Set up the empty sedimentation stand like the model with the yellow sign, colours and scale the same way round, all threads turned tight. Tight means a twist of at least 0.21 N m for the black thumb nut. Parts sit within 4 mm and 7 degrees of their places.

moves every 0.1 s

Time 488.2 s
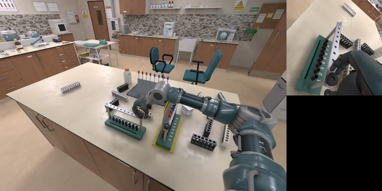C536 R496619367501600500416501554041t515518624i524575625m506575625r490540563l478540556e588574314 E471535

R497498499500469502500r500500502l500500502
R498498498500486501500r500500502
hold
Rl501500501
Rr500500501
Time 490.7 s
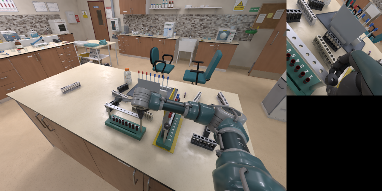C536 R496619367499600500521500598021t513528624i523565625m506564624r491541557l478541552e574581322 E471535

R500500498500538499500
R500500499500517499500
R500500499500505499500t505512497r500502499
hold
hold
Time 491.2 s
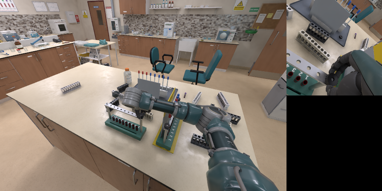C536 R496619367500600500545500589021t515528624i523565625m506564624r490543556l478542551e565584325 E471535

R500500499500499500500t503511498
R500500499500498500500t501505499i500498500m500499500
R500500499500494500500t500499500i500501500m500501500
R500500499500487499500
R499500498500471500500t500499500i500502500m500502500e528489490
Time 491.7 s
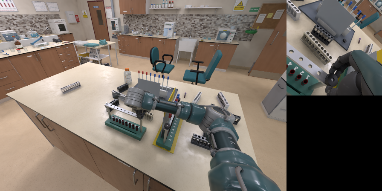C536 R496619367500600500530500595024t515526624i523566625m506565624r490543556l478542551e568583324 E471535

R499499497500456500500t500499500i500503500m500503500
R501498497501449500500t500496500i500504500m500504500
R501498498501447501500t500493500i500507500m500507501r500500503l501498503
R499499499500450501500m500507501r500498506l500499503
R498498500500453501500r500496505l500499504e520486488
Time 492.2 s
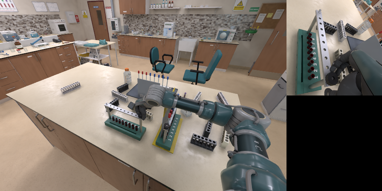C536 R496619366501600499444501583038t515520624i524573625m506573625r490542560l478541554e585576315 E471535

R497498500501454501500i500502500r500498505l500499502
R498498501501455501500r500501503l501498504
R498498500500463501500m501501500r500501504
R498498499500479502500r500500502l501499503
R499499498r500500502
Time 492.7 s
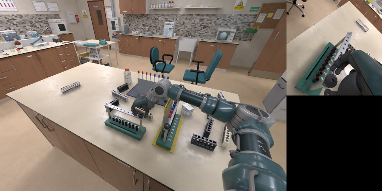C536 R495619367500600500407500536041t515519624i524574625m507575625r490541565l479539558e587574314 E471535

Rr500499501l500500502
hold
hold
R499500499500501500500t500501500m500499500
Rt500507500i500494500m500494500
R499500498500501499500t500512500i500489500m500489500
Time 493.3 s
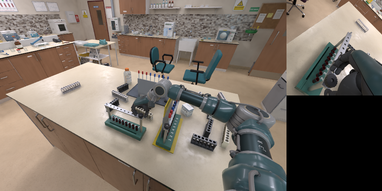C536 R495619367499600500407499537038t515520624i524574625m507573625r490540566l479539560e587574314 E471535

R500499498500502499500m500489500
Rt500504500i500496500m500496500
Rt501502499i500503500m499503500r500500499l500500499
R498499499500501500500t501506498i499501500m499502499r500500497l501500497
R498499498500503500500t501510497i499499499m499499498
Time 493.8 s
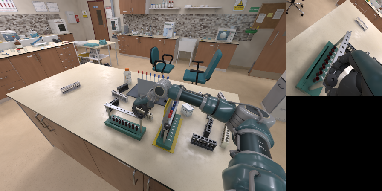C536 R495619367500600500408500539026t515526624i523567625m506567625r490540565l479539559e587574314 E471535

R499499498501509500500r500500497l501501497
R499499498501517500500t501512497i500495499m500495499r500500497l501500497
R498499498500514500500
Rr500500497l500500498
Rt504512498r500500497l500500498
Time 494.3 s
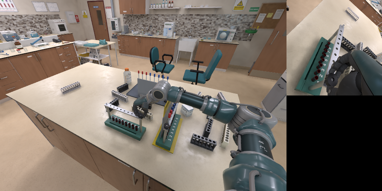C536 R495619367500600500417500555021t513528624i523565625m506563623r490540561l479539555e587574314 E471535

R499499498m500498500l500500498
Rt504512497r500501498l500501498
Ri499496499
Rt504512497r500501499l500501499
Rt505512497r499501499l500501499
hold
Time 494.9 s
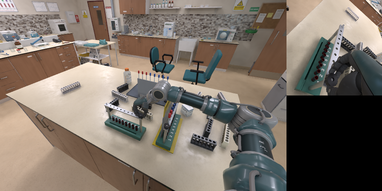C536 R495619367500600500417500555020t514528624i523565625m506563624r490541557l478541552e587574314 E471535

R499499498500506500500
R499499498500515500500m500498499r500501499l500501499
R498499497500527500500
R499499497500540500500
R499499497500549500500
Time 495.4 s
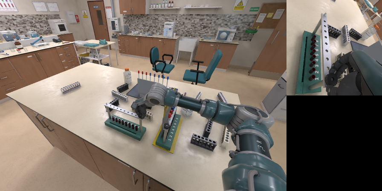C536 R496619367500600499450501587020t514529624i523566625m506563624r490542556l478542551e586575314 E471535

R498499497500554500500t504512497i499493499m500496499r500501499
R498499497500556499500
R499499497500557499500
R499499497500547499500
R499499497500525499500
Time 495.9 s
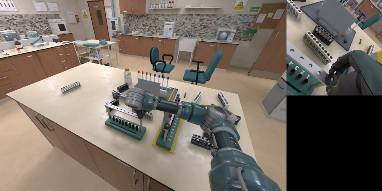C536 R496618366499600500537501593020t514529624i523566626m506563624r490543555l478542551e569583323 E471535

hold
hold
Rt505510498i499494498m500497499
Rt504508498i499495498m500498499
Rt503506499
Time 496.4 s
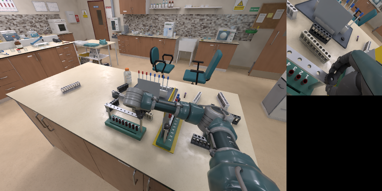C536 R496618366500600500539500592020t516529624i523566625m506563624r490543555l478542551e567583324 E471535

Rt501502500i500498500m500499500
R499499499500499500500t499500500i500500501m500501500
R499499499500494500500t499499499i500501500
R499500499501488500500t500498500i500502500m500502500
R500500498501474500500t500498500i500502500m500503500
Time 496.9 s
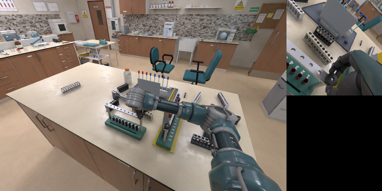C536 R496619366500600500527500596025t515527624i523568626m506564624r490543555l478542551e569583323 E471535

R500499498500460500500t500495500i500505500m500506500r500500501l500500501
R500498498500452500500t500493500i500507500m500510500r500499504l500498504
R500499498500450501500r500497505l501497504
R500499499500451501500t500496500i500503500m501505501r500498506l500499504
R499499500500453501500l501500502
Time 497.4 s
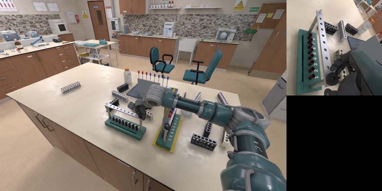C536 R496619366501600499443501582040t515520624i523575626m506575625r490540561l478540555e585577315 E471535

R498498500501454501500l500500502e512489493
R498498501501454501500r500500502
R498498500500466501500r500500502l500500502
R498499499500484502500r500500502
Rr500500502l501500502
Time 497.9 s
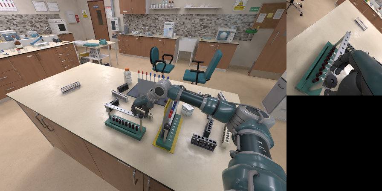C536 R495618367500600500408500539041t515519624i523575626m507575625r490540565l478540558e587575314 E471535

Rr500500502
R500499498
Rl500500501
Rt500503500i500495500m500497500
R500499499500501499500t500509500i500490500m500491500
Rt500512500i500487500m500488500
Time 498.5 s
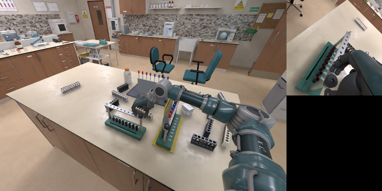C536 R496618367500600500408500540034t515522624i523571626m507572625r490540566l479539559e587575314 E471535

R499499498500501500500t500511500i500493499m500489500
R499500498500502500500t500498500i500494499m500495500
Rt501502499i500497499m500500499
R499500498500501500500t501507498i499494499m499498498r500500498l500500499
R500500498500501500500t502511498r500500497l501500497
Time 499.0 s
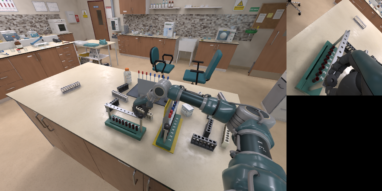C536 R495618367500600500409500542022t514526624i524563626m506563625r490540566l479539559e587575314 E471535

R500499498500503500500t501508498i500496499
R500499498500510500500t501508498r500500497
R499500499500519500500t501509498i499494498m500497499r500500497l500500498
R500500498500531500500t502509498l500500498
R500499498500540500500t503511497i498493498m500497499r500500497l500500498
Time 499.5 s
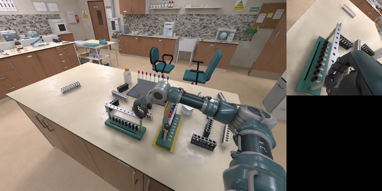C536 R496619367500600500424500565020t513528624i524563626m506562624r490540561l479540555e588574313 E471535

R500500498500545499500t504512497i499492498m500496499r500500497l500501498
R500500498500547499500t504512497i499491498l500501498
R500500498500547500500r500501497l500501498
R500500497500547500500l500501498
R500500497500547499500e464512518
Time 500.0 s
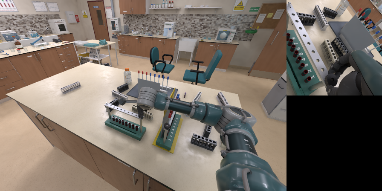C536 R496618367499600500498500600019t514529624i525563626m506562624r490541557l478541552e577580319 E471535

R500500497500544499500
R500500497500528498500t504512497i498491497r499501499l500501499
R500500497499511499500
hold
Rt504510498i498492498m500497499r500502499
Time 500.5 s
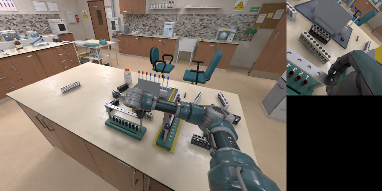C536 R497618366499600500540500592019t514528624i524563626m506562624r490542556l478542551e567583324 E471535

Rt503506499i499494499m500499500r500501500
R499500498t500502500i500498500
R499500498500498499500t499500500i500500499m500501500r500499500
R499500498500493499500t499499500i500501500m500501500r500499500
R499500499500486500500t500498500i500502500m500502500
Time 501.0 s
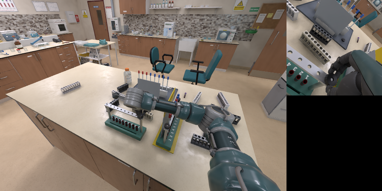C536 R496618366500600500538500593021t514527624i525565626m506562625r490542556l478542551e568583324 E471535

R499500499500472500500t500497500i500502500m500503500
R499499498500459500500t500494500i499506500m500508500r500500502l500499501
R500499497500452501500t500491500i499509499m500512500r500500504l501497503e539483481
R500499498500451501500t501494500r500499504l501498505
R499498499500451501500t501497500m500505500r500499506l500499503
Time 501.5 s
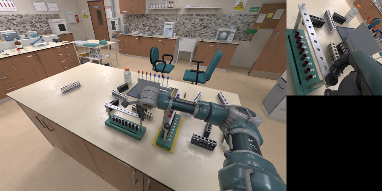C536 R496619366501600499466501594040t514519624i524574625m506574625r490541559l479540554e583577316 E471535

R499498500500452501500i500501500l500500502
R498498500501454501500r500500504l500500503
R498498501501456501500r500500502
R498498501500468502500r500500502
R498498500500485502500r500500502l500500502
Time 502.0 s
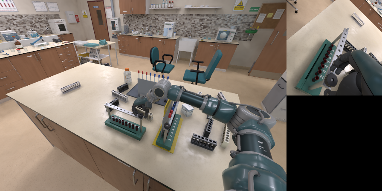C536 R496618367500600500410500543042t515518624i524575625m506575625r490540565l478540558e587575314 E471535

hold
hold
hold
Rl501499501
Rt500503500i500497500m500497500
R500500498500501499500t500509500i500491500m500492500
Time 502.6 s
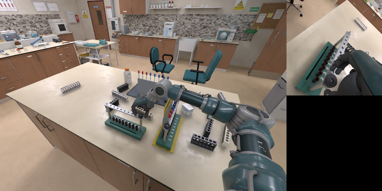C536 R495618367499600500408499540041t515519624i524574625m506575625r490540566l479539560e587575314 E471535

Rt500512500i500488500m500489500
R499499498500501500500t500511500i500488500m500489500
R499499498500501500500t500502500i500498500m500499500l500500499
R499499498500502500500t501505498i499499499m500501499r500500498l500501498
Rt501510497i499497498m500500499r500500497l501500497
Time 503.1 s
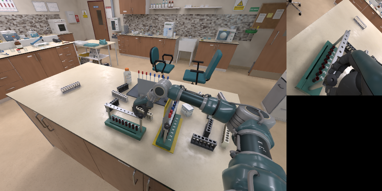C536 R496618367500600500409500542023t515527625i524565626m506566625r490540566l479539559e587575314 E471535

R499500498500501500500t501511496i499496498m500497498l501500497
R499499498500503500500t501512497i499494499m500495499r500500497l501500497
R498499498500510500500r500500497
R498499499500519500500i499493499r500500497l500500498
R499499499500531500500t503512497r500500497l500500498
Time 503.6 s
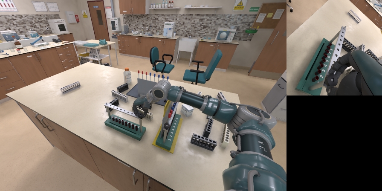C536 R495618367500600499417500555020t513528624i523563625m506563624r490540561l479539555e587575314 E471535

R500499498501540500500i499495498l500500498
R500500498501545500500r500501497l500501498
R500500498500547500500l500501498e482505512
R499500499500548499500
R499500499500548499500t504511498r499501498l500501499
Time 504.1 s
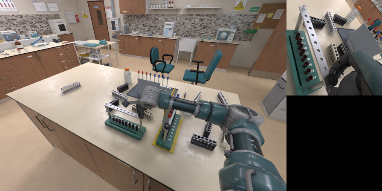C536 R496619367500600500481500598020t513529624i523564625m506563624r490541558l479540552e581577318 E471535

R500500498500548499500
R500500498500544499500
R500500498500528499500
R500500498500511499500t504511497r500502499l500501499
hold
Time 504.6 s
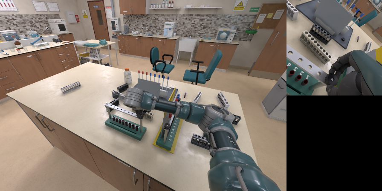C536 R496618367500600500539500592020t514529624i523564625m506563624r490542556l478541551e567583324 E471535

hold
Rt503508498i500495499
R499500499500499500500t500503500i500498500m500499500r500499500
R499500499500494500500t500499500i500501500m500501500
R499500498500486500500t500499500m500502500
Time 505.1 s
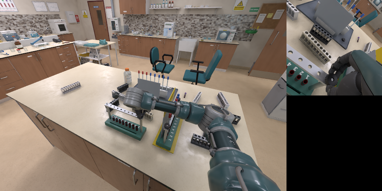C536 R496618367500600500536500593021t514528624i524565625m506563624r490543556l478542551e568583324 E471535

R499500498500472500500t500498500i500502500m500503500
R499499497500459500500t500498500i500502500m500503500e538486484
R500498497501452501500t500494500i500506500m500506500r500500502l500499501
R500498498501450501500t500492500i500507500m500509501r500499504l500498504
R500498499500451501500i500506500m500507501l501497504
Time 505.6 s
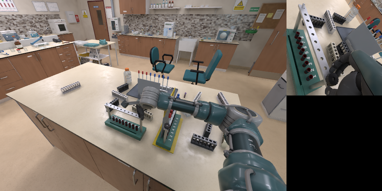C536 R496619366501600500465501594034t514522624i524571625m506570624r490542558l478541552e583577316 E471535

R499498500500452501500r500499506l501499505
R498499501500454501500
R498499501500456501500i500501500l500500502
R498498501501468502500r500500502l500500502
R498498499501485502500r500500502
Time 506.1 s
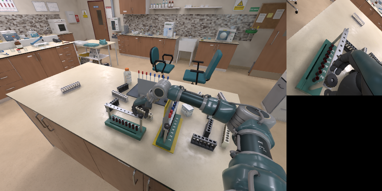C536 R495619367500600500410500543041t514518624i524575625m506574625r490541564l478539557e587575314 E471535

hold
Rl501500502
Rr500499501
R500500499
Rt501504500i500497500m501497500
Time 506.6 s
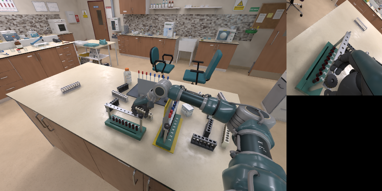C536 R495618367499600500408499540041t514518624i524575625m506574625r490540566l479539560e587575314 E471535

R500499499500501499500t501509500i500491500m501491500
Rt501512500i500488500m500488500
R499499498500501500500t500511500i500489500m500489500
R499500498500501500500t500502499i500499499m500500499
R499500498500502500500t501506498i499500499m500501499r500500498l500500498
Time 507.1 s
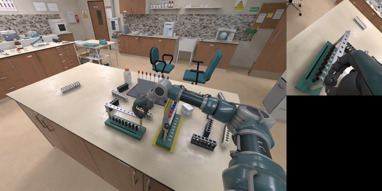C536 R496618367500600500409500541021t515527625i524564626m506563625r490540566l479539560e587575314 E471535

Rt501510496i499498498m500499498r500500497
R499499499500501500500t501511497l501500497
R499499499500503500500t501512497i500495499m500496499r500500497
R498499499500510500500t501511498r500500497l501500498
R498499498501519500500l500500498
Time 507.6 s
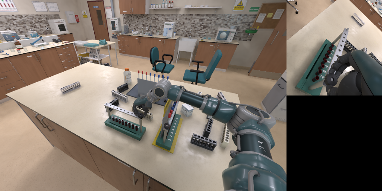C536 R495619367500600499412500548020t514528624i524564625m507563624r490540562l479539556e587575314 E471535

R499499498501531500500i499496499r500500497l500500498
R499499498500540500500t503512497l500500498
R499500498500545500500t504511497r500501497l500501498
R499500498500547500500l500501498
R499500498500548500500r500501498l500501498
